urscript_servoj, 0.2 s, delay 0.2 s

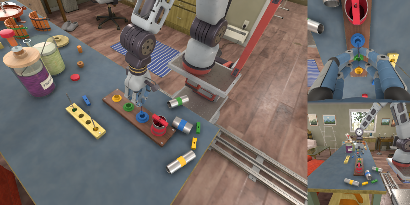R joints 4 20 125 -1 35 -4, 723 -34 122, 1 -1 -100, 100 0 1, 0, tips 19 -7 146, 18 8 147, -18 6 146, -18 -6 146. Torso joints 391. Camera 1034 262 623, -52 -37 -77, -64 77 6
servoj([0.0756, 0.3482, 2.1734, -0.0099, 0.6125, -0.0705])
rq_move(255)
set_thumb([0.019, -0.007, 0.146])
set_index([0.018, 0.008, 0.147])
set_middle([-0.018, 0.006, 0.146])
set_ring([-0.018, -0.006, 0.146])
set_torso([0.391])

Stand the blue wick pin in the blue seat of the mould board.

servoj([0.0665, 0.3496, 2.1867, -0.0037, 0.6007, -0.0658])
set_thumb([0.019, -0.003, 0.144])
set_index([0.018, 0.001, 0.144])
set_middle([-0.018, 0.001, 0.143])
set_ring([-0.018, -0.002, 0.144])
